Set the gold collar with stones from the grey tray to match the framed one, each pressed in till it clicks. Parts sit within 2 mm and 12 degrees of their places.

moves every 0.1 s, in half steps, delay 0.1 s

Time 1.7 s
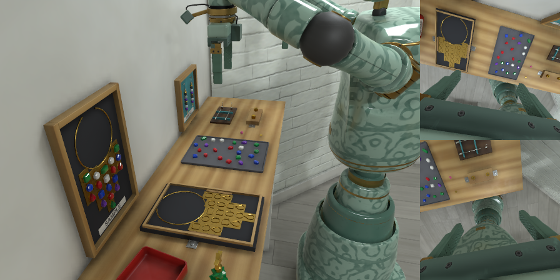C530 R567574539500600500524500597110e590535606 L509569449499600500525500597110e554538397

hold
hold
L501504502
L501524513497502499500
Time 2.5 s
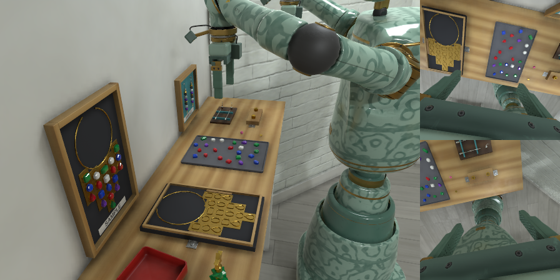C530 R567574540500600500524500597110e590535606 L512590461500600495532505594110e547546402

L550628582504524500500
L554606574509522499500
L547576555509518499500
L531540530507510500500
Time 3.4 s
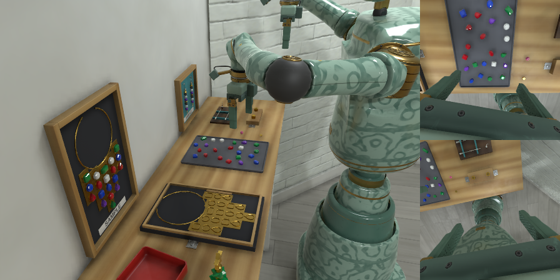C530 R567574540500600500524500597110e590535606 L523615478500600500548500588110e541560407

L485512510500532500460
L470524519500556500460
L456532528500580500460
L451536531502590499460e484558538
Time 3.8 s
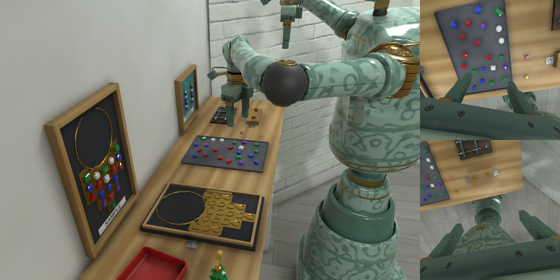C530 R568574540500600500524500597110e590535606 L518619481500600500574500568044e538566413

L451538531503592501485e486560542
L450538529501592502500e488556545
L450538529501592502500
L451538531501592502500
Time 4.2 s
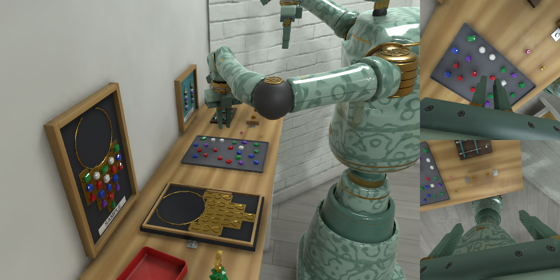C530 R567574540500600500524500597110e590535606 L507627488501600500600499504015e536579423

L451536531501592502500
L454532529501586502500
L459526526501578502500
L466520521501564502500
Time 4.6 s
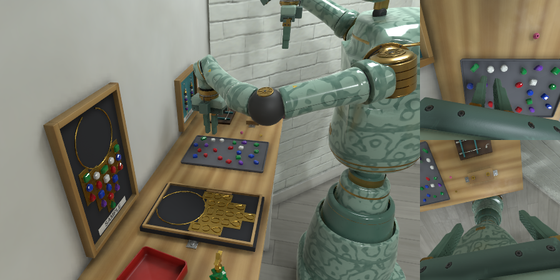C530 R567574540500600500524500597110e590535606 L497635494501600500581499441015e535587435

L473516517501552502500
L481514512501534502500
L490514506501520502500
L495508503
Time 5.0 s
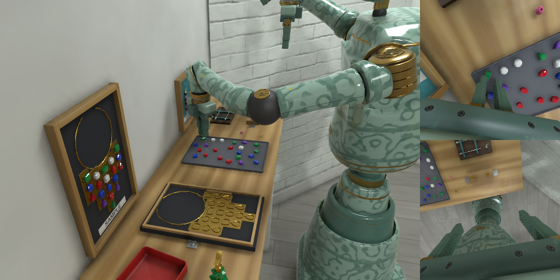C530 R567574540500600500524500597110e590535606 L492639498501600500556499417015e536590441

hold
hold
hold
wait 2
L502498499
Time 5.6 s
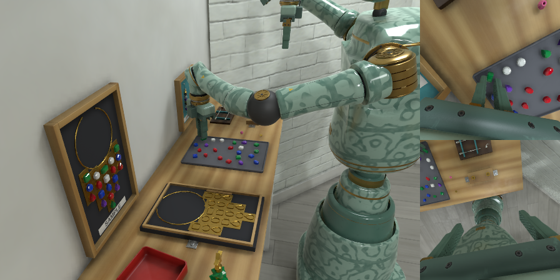C530 R567574540500600500524500597110e590535606 L491639498500600500555500416015e536590441

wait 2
L498508501500502500500
L497518502
L498516501
L500506500500500500485
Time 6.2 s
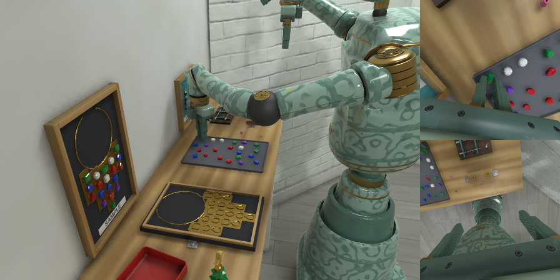C530 R567574540500600500524500597110e590535606 L491642498500600500554500416015e536591442

hold
hold
hold
L502496499
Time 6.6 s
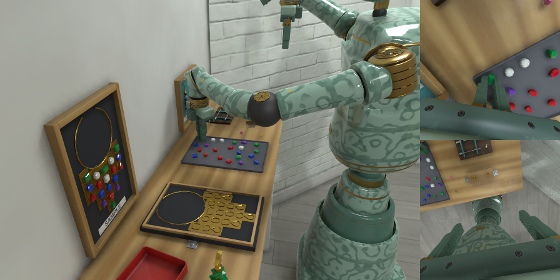C530 R567574540500600500524500597110e590535606 L490642498501600500554500416011e536591442

L502484499
L501472497
L503466482500496500500
L504466457500490500500
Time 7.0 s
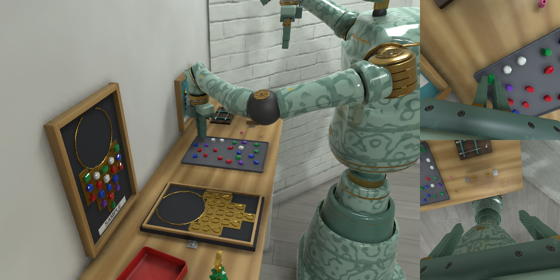C530 R567574540500600500524500597110e590535606 L491636496500600500556500417011e536589439

L505470419500482500500
L508478386500476500500
L512488369499474498500
L512496367499472498500
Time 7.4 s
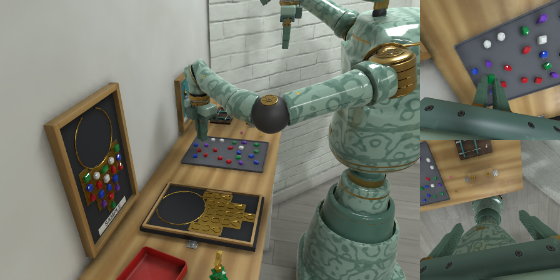C530 R567574539500600500524500597110e590535606 L492632471500600500570500428011e538586418

L511498368499472498500
L511498368499472498500
L511500368499472498500
L512500369497472499500
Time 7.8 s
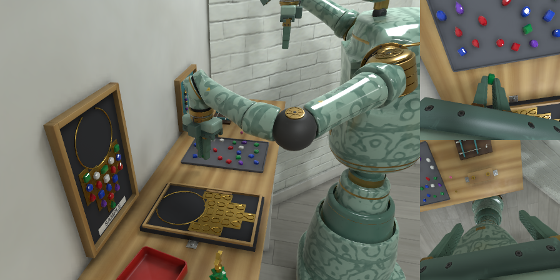C530 R567574540500600500524500597110e590535606 L494633445500600500582500443011e548584397

L510498370498472501500
L511498372500472500500
L511500379500474500500
L508504390499476498500
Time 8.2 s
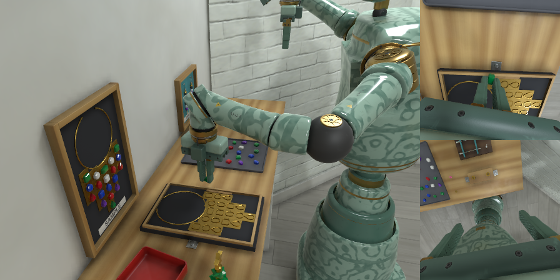C530 R567574539500600500524500597110e590535606 L496633417500600500592500461011e560581382

L507508410497480499500
L505512430498486501500
L506512454500490500500
L503510472500494500500
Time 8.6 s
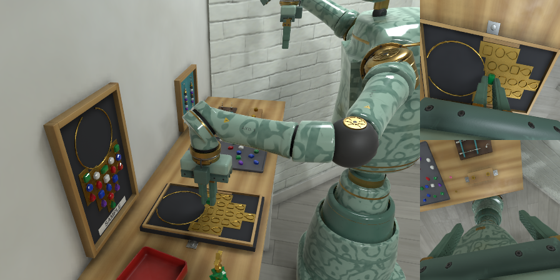C530 R567574540500600500524500597110e590535606 L498635402501600500596500473011e566580377

L501506487
hold
hold
hold
hold
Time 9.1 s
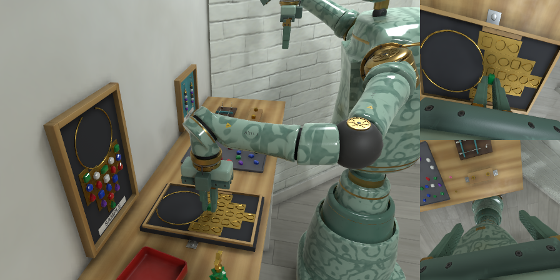C530 R567574540500600500524500597110e590535606 L498636400500600500596500473011e567580377

hold
hold
L501500502
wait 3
L499508503
L499516506500498500500
L499516506
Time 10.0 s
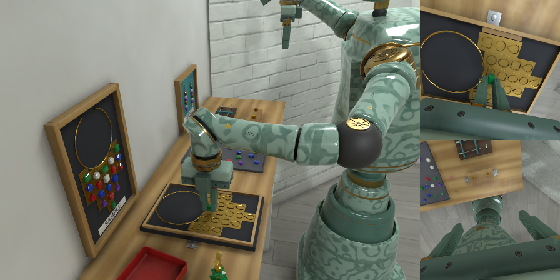C530 R568574540500600500524500597110e590535606 L498638401500600500596500474011e566581377

L501510502
hold
L502502499500500500510
L500502500500500500506
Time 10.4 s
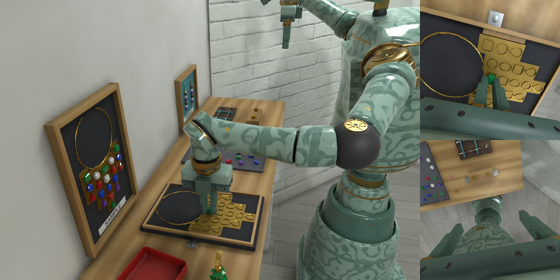C530 R568574540500600500524500597110e590535606 L497640401500600500597500474013e566582377

L500500500
L500490500
L500482500
L502484506
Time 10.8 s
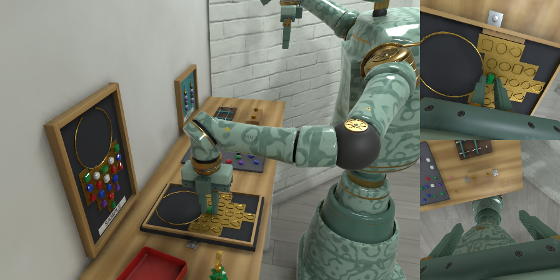C530 R567574539501600500524500597110e590535606 L497638401500600500597500474017e566581377

L504492510
L503498508
hold
hold
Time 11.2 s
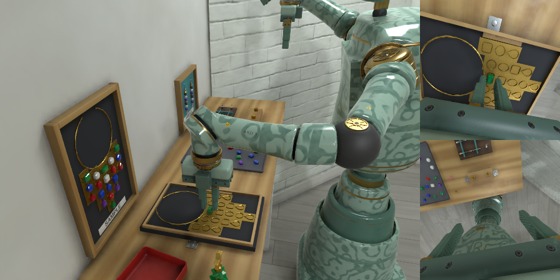C530 R567574540500600500524500597110e590535606 L498637402500600500597500474017e566581377

L501500502500500500483
hold
hold
L502498499
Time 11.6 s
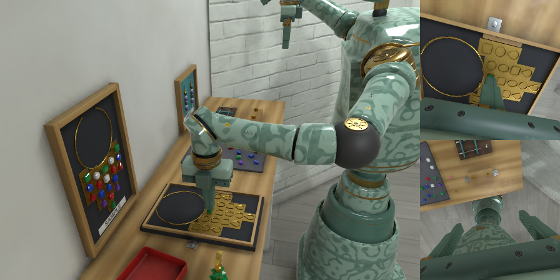C530 R567574540500600500524500597110e590535606 L498637402500600500597500474000e566581377

hold
L500504500
L500508500
L502506499
hold
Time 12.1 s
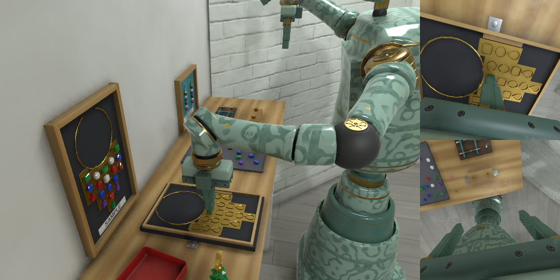C530 R568574540500600500524500597110e590535606 L498638403500600500597500474000e566581377

hold
L502510499
L502514499
L502516499
hold
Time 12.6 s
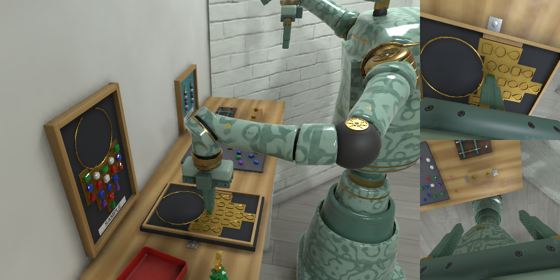C530 R568574540500600500524500597110e590535606 L498638403500600500597500474000e566581377

hold
L502518499
L502520499
L502520499
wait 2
L502500499
